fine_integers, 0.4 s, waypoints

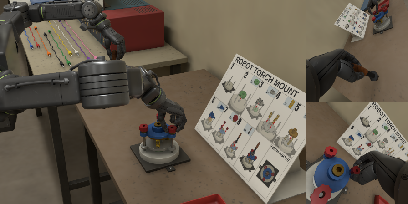R 551 -99 117, 1 0 -100, 99 11 1, 19, tips 13 25 104, 20 57 106, 2 57 106, -9 36 47, -18 35 43. L 464 361 189, 0 0 -100, -76 65 0, 15, tips 14 -24 105, 19 -52 106, 3 -50 105, -10 -45 102, -23 -46 92. Base. Camera 260 -1041 715, 22 86 -46, 97 -25 -2
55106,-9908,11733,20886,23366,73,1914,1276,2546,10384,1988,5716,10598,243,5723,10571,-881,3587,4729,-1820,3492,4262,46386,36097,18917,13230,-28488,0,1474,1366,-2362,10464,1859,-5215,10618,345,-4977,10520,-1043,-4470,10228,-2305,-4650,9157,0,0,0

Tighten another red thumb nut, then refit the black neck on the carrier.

55586,-10032,12237,21020,23264,32,2512,1347,2218,10384,1893,6119,10613,225,6007,10565,-852,3572,4711,-1763,3415,4340,46286,36018,19059,13233,-28498,-11,1,1606,-3885,10037,1735,-3814,10119,356,-4816,10454,-1044,-4464,10229,-2298,-4646,9158,9,4,1
